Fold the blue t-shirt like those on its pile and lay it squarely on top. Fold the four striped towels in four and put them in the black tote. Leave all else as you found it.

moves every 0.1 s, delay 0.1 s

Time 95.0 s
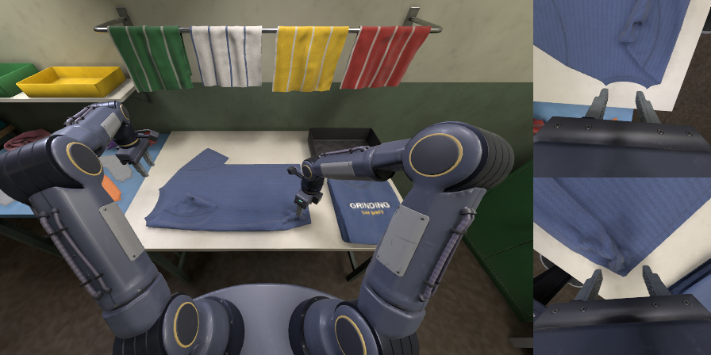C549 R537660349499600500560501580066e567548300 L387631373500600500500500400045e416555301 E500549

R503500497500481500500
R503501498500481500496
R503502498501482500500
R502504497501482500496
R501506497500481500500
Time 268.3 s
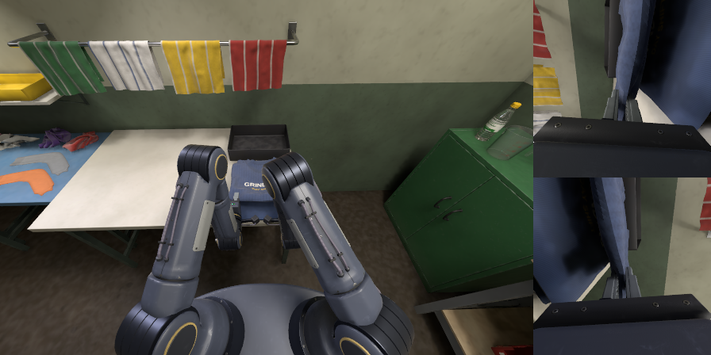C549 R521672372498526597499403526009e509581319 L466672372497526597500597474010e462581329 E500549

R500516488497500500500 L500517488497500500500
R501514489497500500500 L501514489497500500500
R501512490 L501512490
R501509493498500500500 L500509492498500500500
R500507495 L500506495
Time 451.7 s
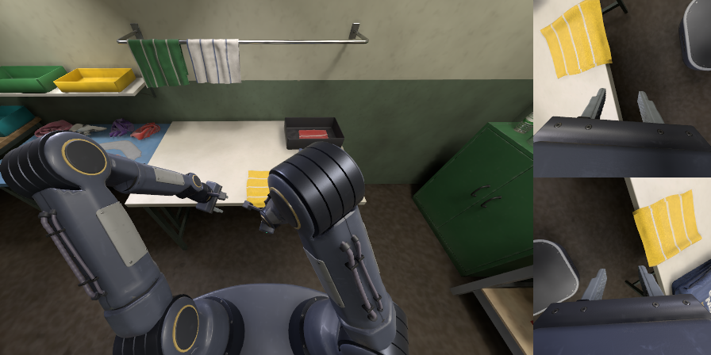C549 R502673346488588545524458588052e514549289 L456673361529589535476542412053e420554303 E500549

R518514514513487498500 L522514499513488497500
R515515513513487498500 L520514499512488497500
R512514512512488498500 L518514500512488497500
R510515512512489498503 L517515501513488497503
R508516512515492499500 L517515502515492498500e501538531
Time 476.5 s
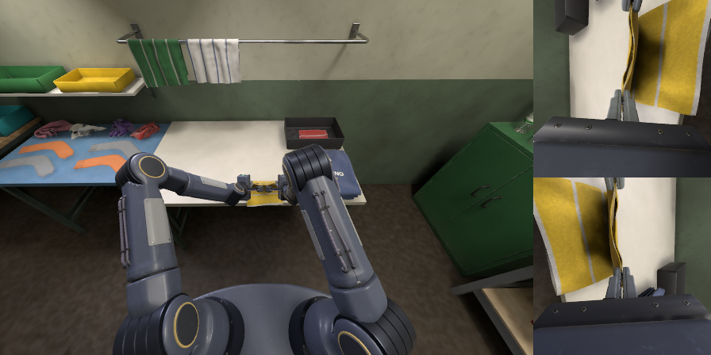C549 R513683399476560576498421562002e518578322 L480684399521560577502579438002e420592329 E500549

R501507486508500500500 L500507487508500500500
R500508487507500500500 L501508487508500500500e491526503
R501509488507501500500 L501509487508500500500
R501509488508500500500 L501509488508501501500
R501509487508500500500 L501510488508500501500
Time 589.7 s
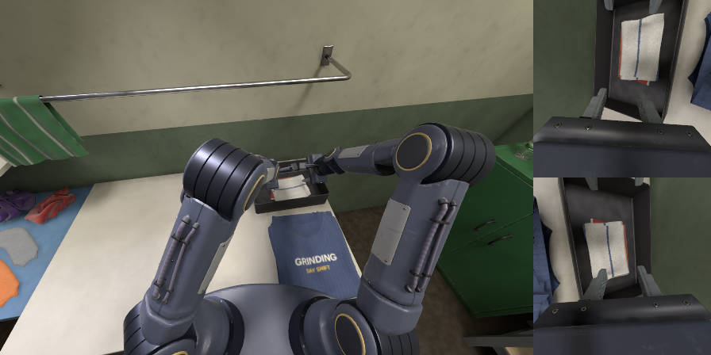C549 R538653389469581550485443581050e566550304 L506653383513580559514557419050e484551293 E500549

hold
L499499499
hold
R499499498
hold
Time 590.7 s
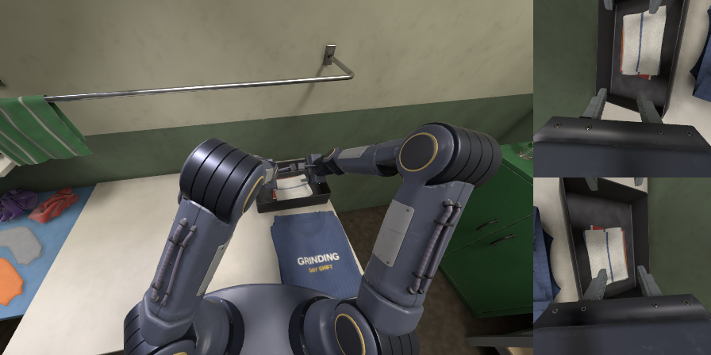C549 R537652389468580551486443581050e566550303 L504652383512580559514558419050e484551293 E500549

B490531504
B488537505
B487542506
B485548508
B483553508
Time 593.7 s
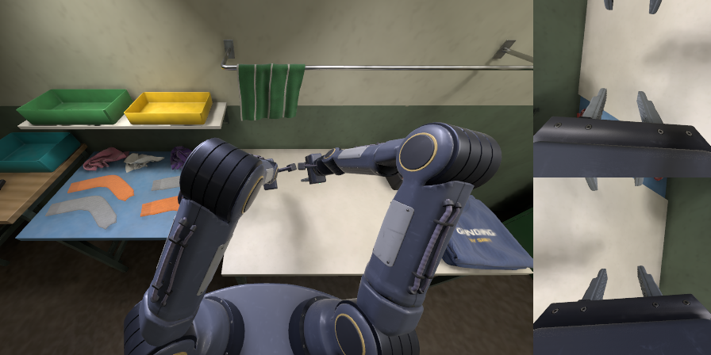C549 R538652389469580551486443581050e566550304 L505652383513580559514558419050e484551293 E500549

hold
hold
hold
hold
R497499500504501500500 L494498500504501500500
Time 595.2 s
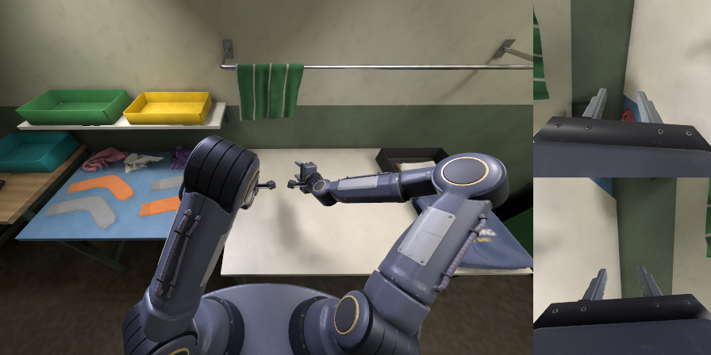C549 R531646391476537590498407537050e596573309 L487646390518536592502593463050e483555300 E500549

R494490501518503501500e506530516 L488491507518503501500
R495489502518502501500 L488489508518502501500
R495488504519501500500 L489488509519501500500
R494487507519500500500 L490487509518500500500
R494486508519500500500 L490486510518500500500
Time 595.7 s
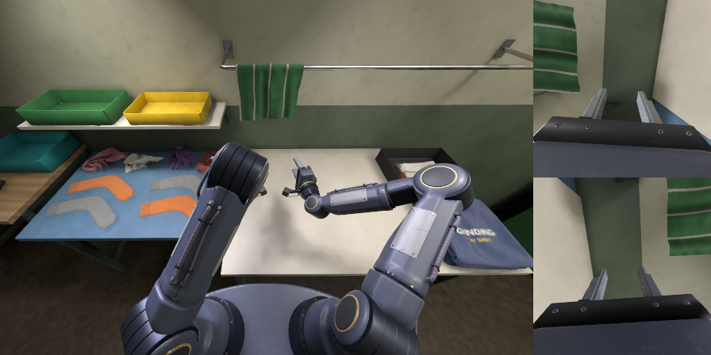C549 R529640394479504598500400504050e597588317 L481641395520504598500600496050e487567310 E500549

R495485509518500500500e497525512 L490484511519500500500
R495484511518500500500e497525511 L490483511519500500500
R496483513518500500500 L491482511518500500500
R495482514519500500500 L492482512519500500500
R495481514518500500500 L493481512519500500500
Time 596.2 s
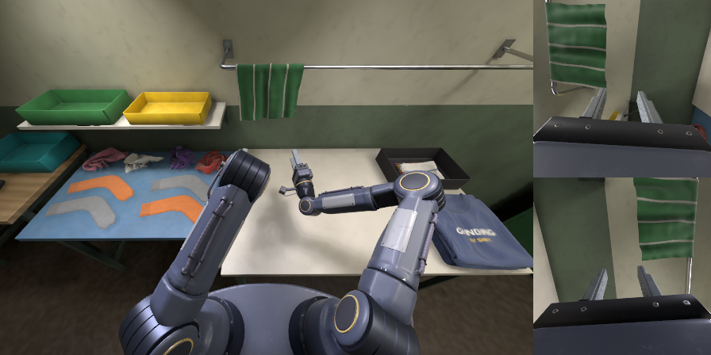C549 R526632401479471593500405470050e595599323 L477632402520471593500595530050e487579319 E500549

R497481515518500500500 L494481512518500500500
R497483513516499500500 L495483511515500500500
R498485511513500500500 L496486509513500500500
R498488508510500500500 L497488507511500500500
R498491505507500500500 L498491504507500500500
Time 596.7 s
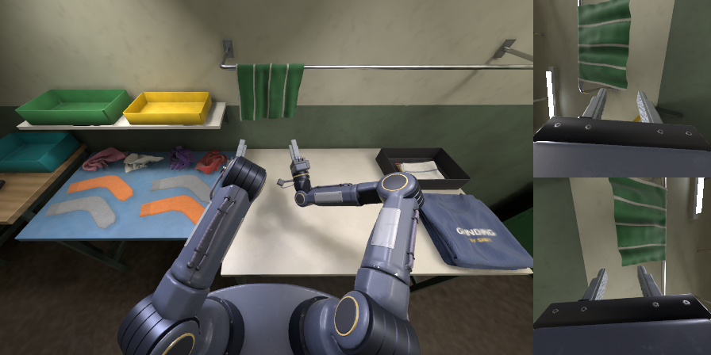C549 R525624408478447582500416446050e589605327 L475624408521447582499584555050e485588324 E500549

R499495502504500500500 L499495501504500500500
hold
L499499499
hold
R500499500 L500499500
R499497506502500500500 L500499505502500499500
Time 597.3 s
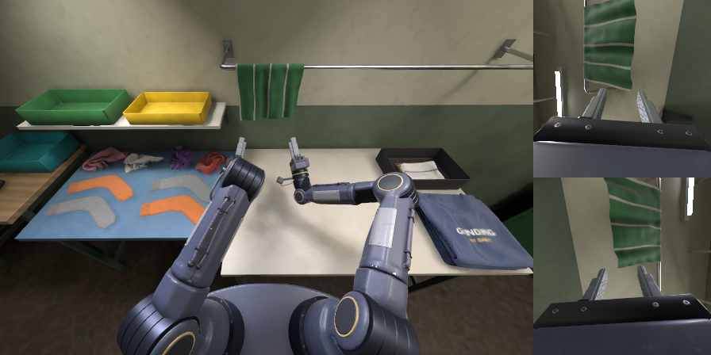C549 R525623409478444580500418443050e588606328 L475622409521444580499582558050e484589325 E500549

R498495513504500500497 L501498512504500499497
R497492520506500500500e489513507 L502496519506500500500
R498489524508500500500 L503494522507500500500
R499486525509500500500 L501493523508499500500
R498484524509500500500 L501491523508499500495
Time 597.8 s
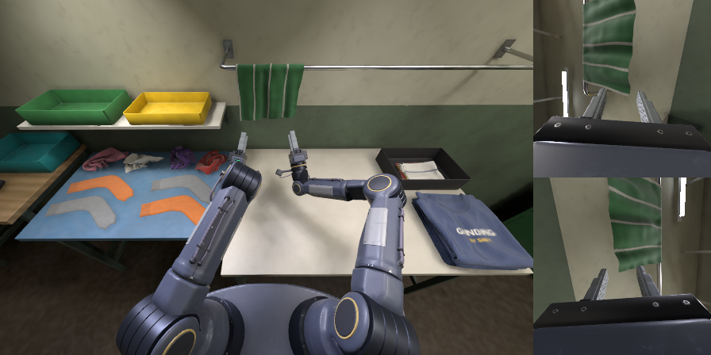C549 R525618420478434572501426433047e581611331 L476620419520435573500574567047e481598329 E500549

R498482522507500500500 L500487522507500500500
R499480520505500500500 L499483521505500500500
R500480516503501500500 L499482516503500500500
R500483512502501500497 L500482512502500500500
R500487508501500500497 L499485508502500500500
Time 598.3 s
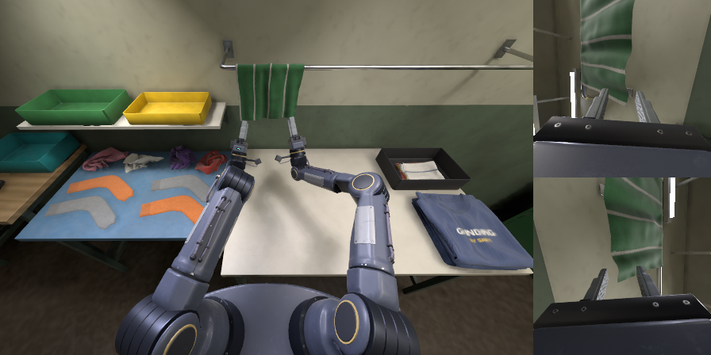C549 R524608431479428566500432426047e574612334 L476612430520428567500568573045e476603332 E500549

R500490505501500500497 L499489505
R499494502501500500497
L500497499
hold
hold
hold
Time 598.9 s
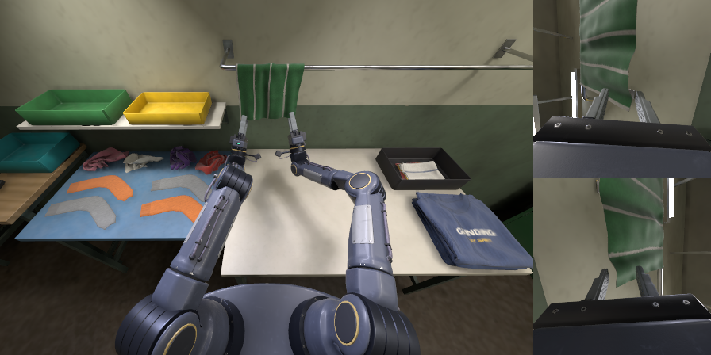C549 R524606433479427565500433425044e572612334 L476610431520428566500567574045e476603332 E500549

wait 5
R500498499500500500496 L500499498500500500496
hold
R500499498500500500496 L500499498501500500496
R499499498500500500496 L499499499501500500496
L499499499500500500496
hold
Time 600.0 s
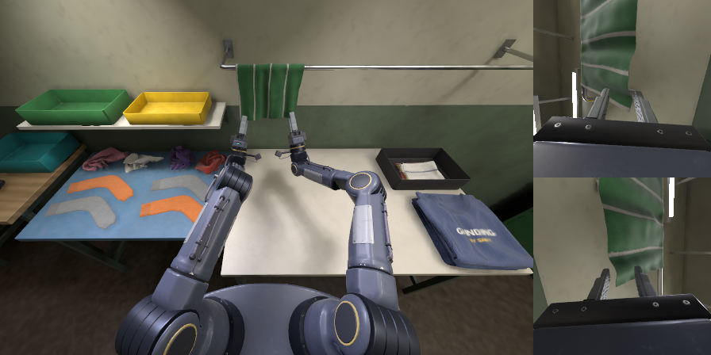C549 R524606433479427565501433426040e572612334 L476610431520427566500567574041e476603332 E500549

L500499498500500500496
R500499499500500500496 L500499499500500500496
hold
R500499498500500500496 L499499498500500500496
R499499498
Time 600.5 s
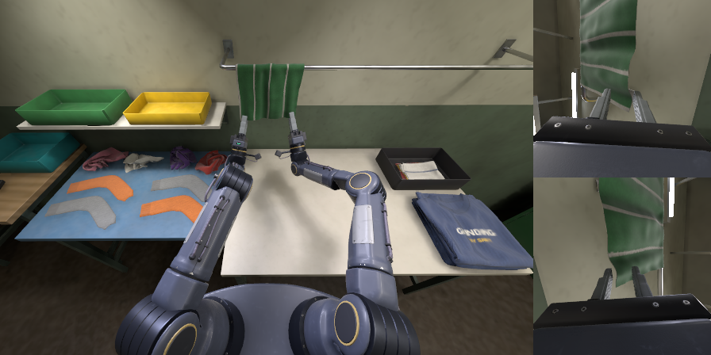C549 R524606433479427565501433426028e572612334 L476610431520428566500567574037e476603332 E500549

R499499499500500500496
L500499499500500500496
R500499498500500500496
R500499498 L499499499500500500496
R500499499500500500496
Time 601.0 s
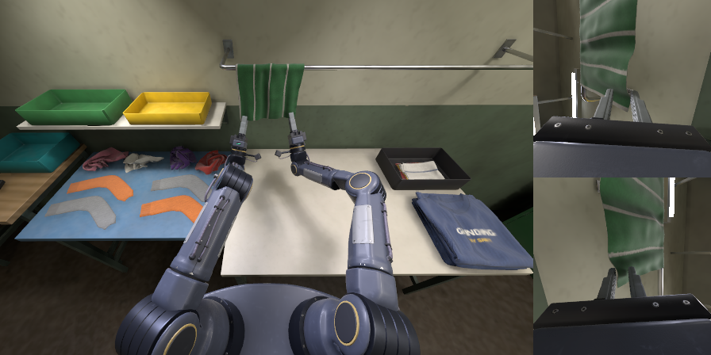C549 R524606433479427565501433426020e573612334 L476610431520428566499567574024e476603332 E500549

L499499498500500500496
R499499498500500500496 L500499498
L500499499501500499496
R500498499501500500497
R500499499 L499499499500500500496
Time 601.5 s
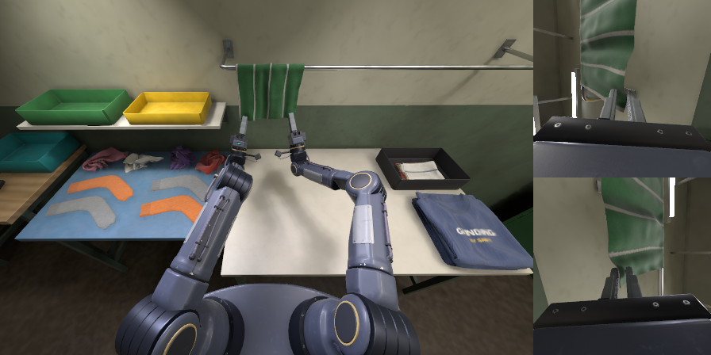C549 R524606433479427565501433426007e572612334 L476610431520427566500567574017e476603332 E500549

R499499498500500500497 L499499498
L500499498500500500497
R500499499500500500497
L500499499500500500497
hold
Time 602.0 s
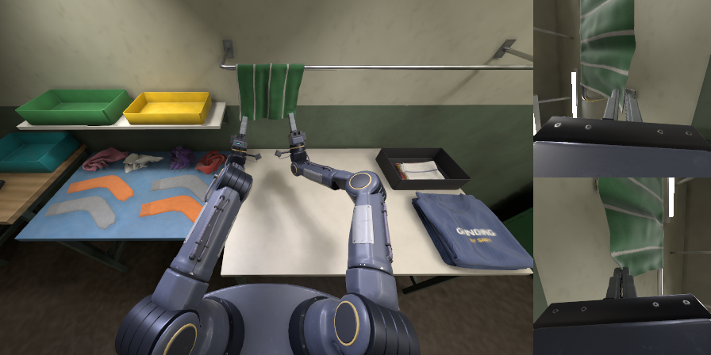C549 R524606433479427565501433426002e572612334 L476610431520427566500567574003e476603332 E500549

R499499498500500500505 L499499498500500500497
hold
hold
hold
hold
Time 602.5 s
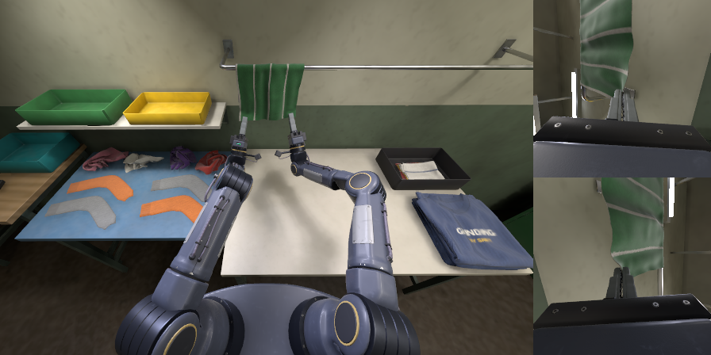C549 R524606433479427565501433426002e572612334 L476610431520427566500567574002e476603332 E500549

L499499499500500500505
hold
hold
hold
hold
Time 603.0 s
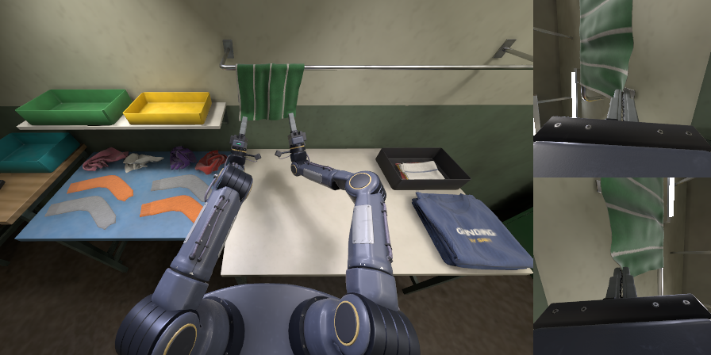C549 R524606433479427565501433426002e572612334 L476610431520428566500567574002e476603332 E500549

hold
Re496499501
Re488489502
Re482484503
Re478483503
Re477486503
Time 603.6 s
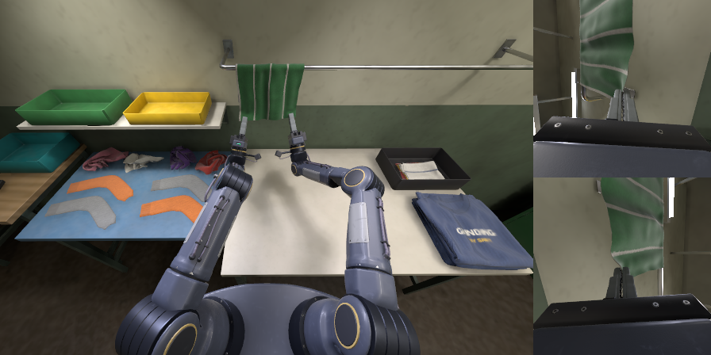C549 R524606433479427565501433426002e566606335 L476610431520428566500567574002e476603332 E500549

Re476487502
R499499499e476489501
Re476492501
Re474494501
Re474495500
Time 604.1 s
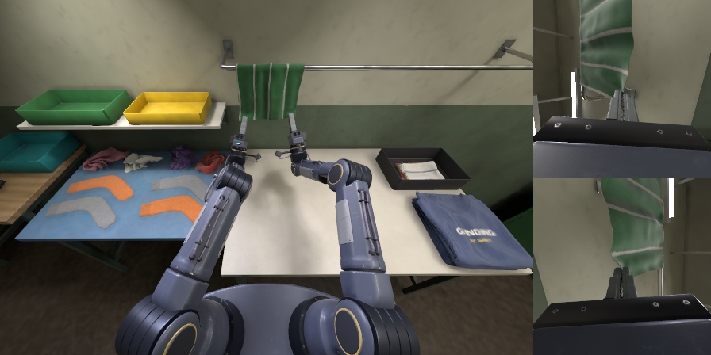C549 R524606433479427565501433426002e553599336 L476610431520428566500567574002e476603332 E500549

Re473496499
Re473499499
Re472502499
Re474503498
Re474505498
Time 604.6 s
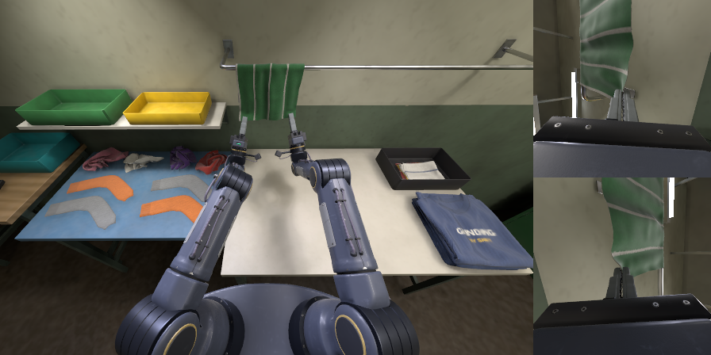C549 R524606433478427565501433426002e539597335 L476610431520428566500567574002e476603332 E500549

Re474507497
Re474510497
R500499497499500500500e476507496 L500498497
R500496491497500500500e482492493 L500495492497500500500
R500494484494501500500 L500493485494500500500
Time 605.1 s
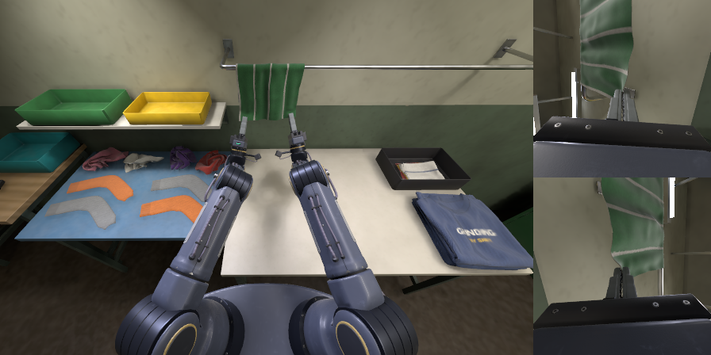C549 R524606431478429567501431427002e526597332 L476609430520429567500569573002e477600331 E500549

R501490476490501500500 L500489477491500500500
R500489472488500500500 L500488473488500500500
R500488470487499500500 L499486471487500500500
R500488470487499500500 L499487471487500500500
R501488470487500500500 L499486472487500500500
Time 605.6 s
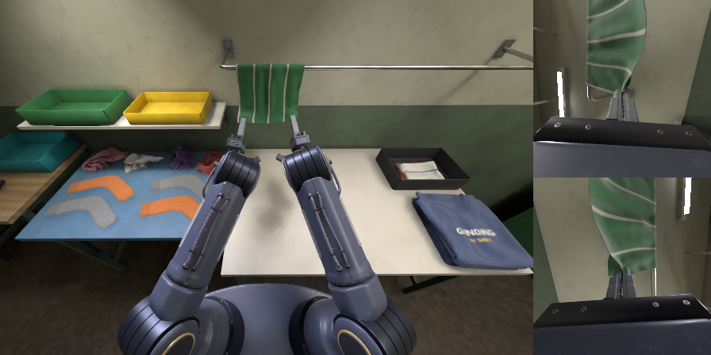C549 R525600417478445581501417444002e522573320 L476603416520445581500583556002e483577320 E500549

R501488472487500499500 L500486473487500500500
R500487472487500499500 L500486472487500500500
R500486471487500500500 L500486471487500500500
R500487471487500500500 L499485471488500500500
R500487471487500500500 L499485471488500500500
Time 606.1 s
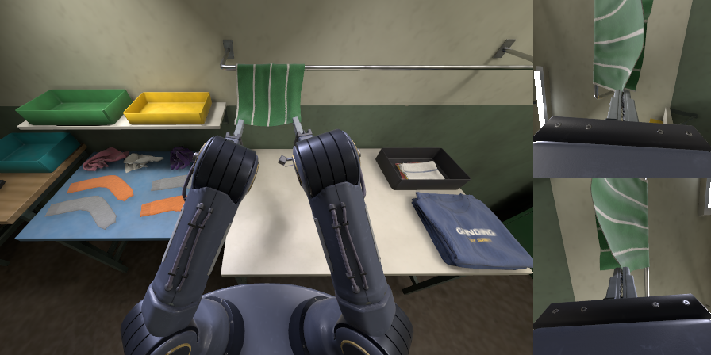C549 R525594402479467592500406466002e524552301 L476596402520466592500594535002e481555301 E500549

R500487472488500500500 L500486471487500500500
R501487472487500500500 L500486472487500500500
R501488471486500500500 L499486471486500500500
R501489471485500500500 L499487471485500500500
R501490473485500499500 L499489473484500500500
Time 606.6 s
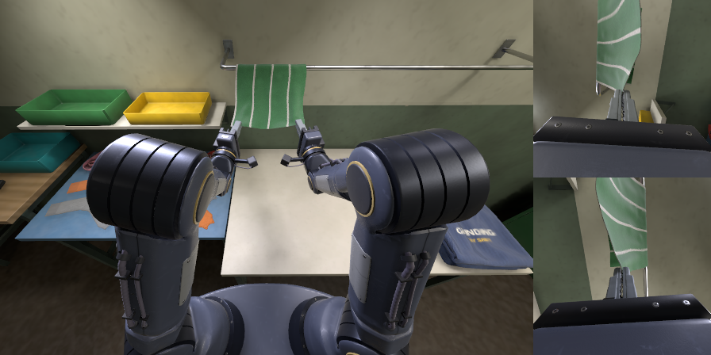C549 R526588387479491597500400491002e538536276 L476589386520491598500600510002e467537275 E500549

R501491475485500499500 L499490475484500500500
R501491476484500500500 L500490476484500500500
R501492476484500500500 L500492476485500500500
R501494478486500500500 L500493479486500500500
R500496481487500500500 L500494482487500500500
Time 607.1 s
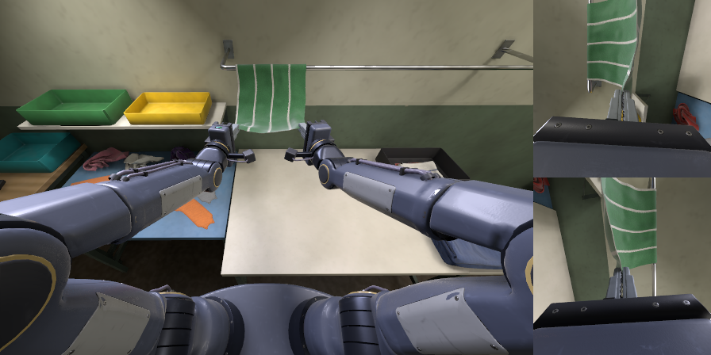C549 R526584375479518596500402519002e559533255 L476584374520518596500598481002e448532253 E500549

R498497482487500500500 L500495482487500499500
R498496480486499500500 L500495480486500499500
R500495479485500500500 L500495478485500500500
R501496479485500500500 L500496479485500500500
R501498479484500499500e474502480 L500499480484500500500
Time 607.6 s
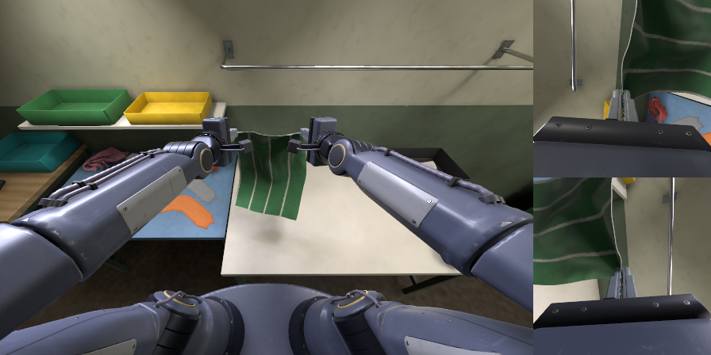C549 R526582364478543587500410544002e553533240 L476582364520543588500590456002e449533239 E500549

R500501481484500499500 L500501481484500500500
R499502482484500500500 L500502482485500500500
R500503483485500500500 L500502483485500500500
R501502483485500500500 L500502483485500500500
R501502483484500500500 L501502483484500500500
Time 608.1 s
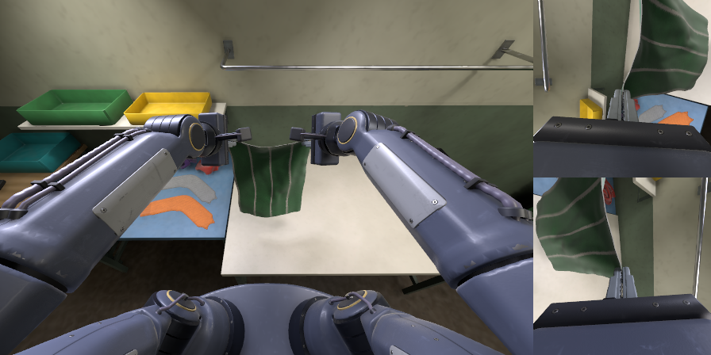C549 R526583355478567571499427568002e544534235 L476583354520566572501573432002e451534235 E500549

R501502483484500500500 L500502483484500500500
R500502484484500500500 L500502484484500500500
R500502485485500499500 L500502485485500500500
R500502485485500499500 L500501485484500500500
R500501486485500500500 L500501486485500500500
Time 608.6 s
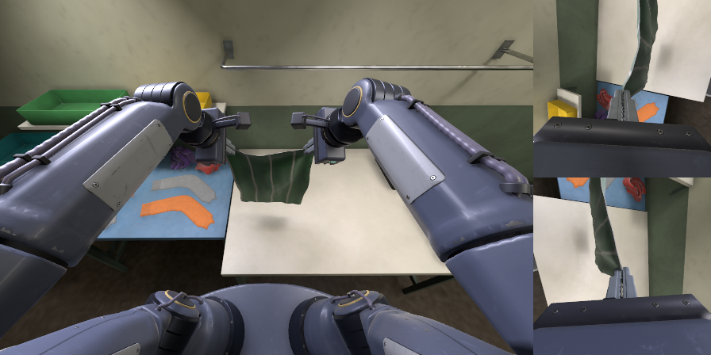C549 R526584346479584549499449586002e542534239 L476584346520585549501550414002e451533239 E500549

R500501489487500500500 L500501489487500500500
R500501492490500500500 L500501492490500500500
R500500493493500500500 L500500494493500500500
R500499495495500500500 L500500495496500500500
R500500497 L500500497498500500500
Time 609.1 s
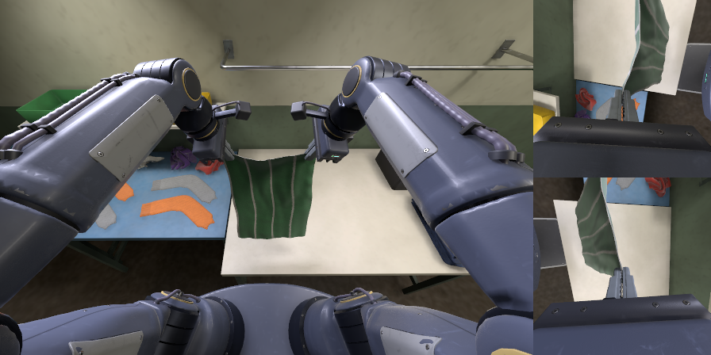C549 R527585342479592534499465594002e542533244 L476585342520592534501535406002e451533244 E500549

hold
hold
hold
hold
hold
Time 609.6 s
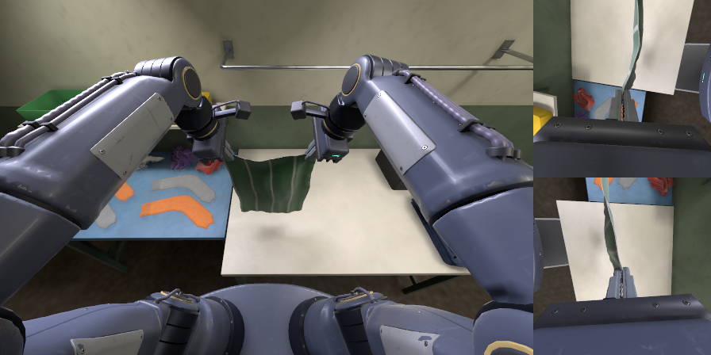C549 R526585342479592533499466594002e542533244 L476585342520592534501534406002e451533245 E500549

hold
hold
hold
hold
hold
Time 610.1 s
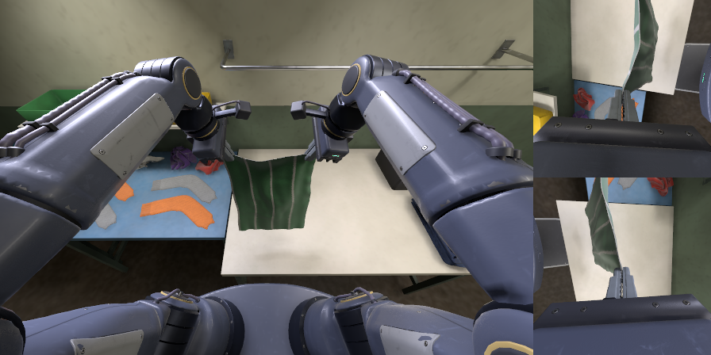C549 R526585342479592533499466594002e542533244 L476585342520592534501534406002e451533244 E500549

hold
hold
hold
hold
hold
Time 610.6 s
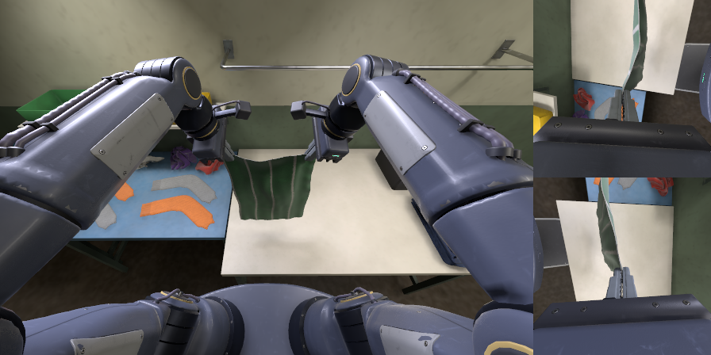C549 R526585342479592533499466594002e542533244 L476585342520592534501534406002e451533244 E500549

hold
hold
hold
hold
hold
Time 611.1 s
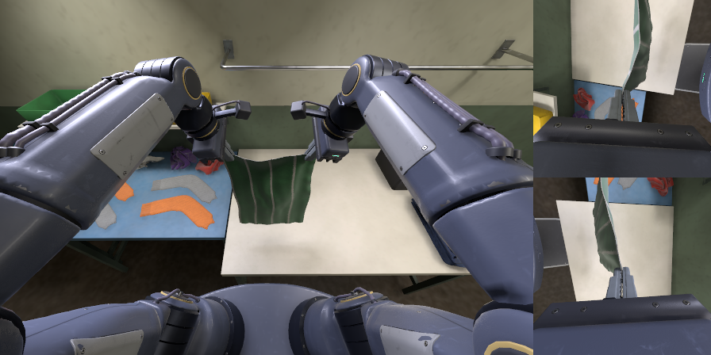C549 R526585342479592533499466594002e542533244 L476585342520592534501534406002e451533244 E500549

hold
hold
hold
hold
hold
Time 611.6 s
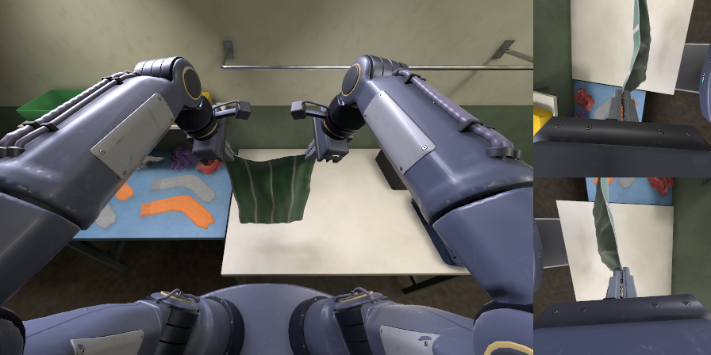C549 R526585342479592533499466594002e542533244 L476585342520592534501534406002e451533244 E500549

hold
hold
hold
hold
hold
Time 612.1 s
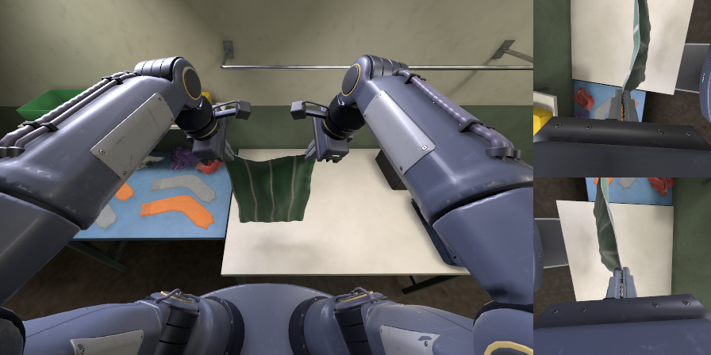C549 R526585342479592533499466594002e542533244 L476585342520592534501534406002e451533244 E500549

hold
hold
hold
hold
hold
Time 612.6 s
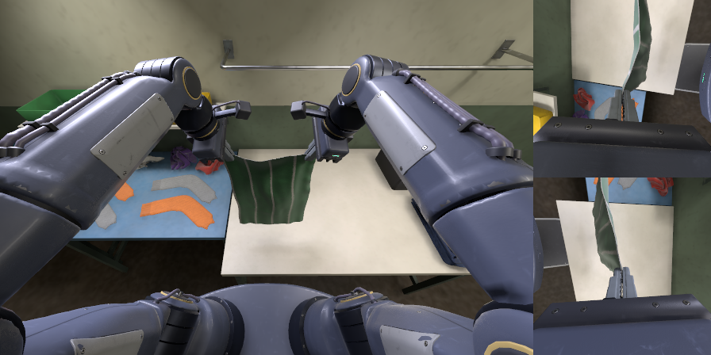C549 R526585342479592533499466594002e542533244 L476585342520592534501534406002e451533244 E500549

hold
hold
B500499500
B499490497
B498476492
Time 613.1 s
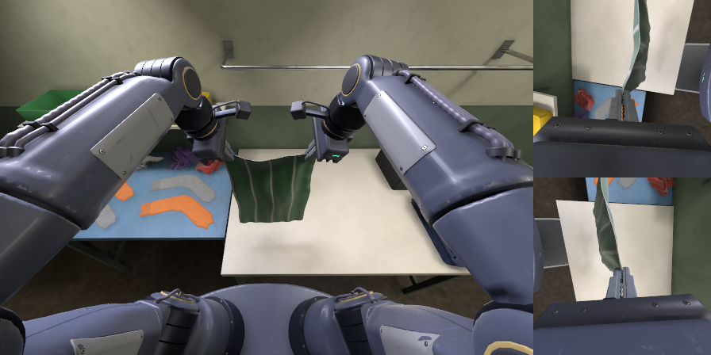C549 R527585342480592533499466594002e543533244 L476585342520592534501534406002e452533244 E500549

L505499498 B497462488
B497457486
B497462488
B498474492
B499491495
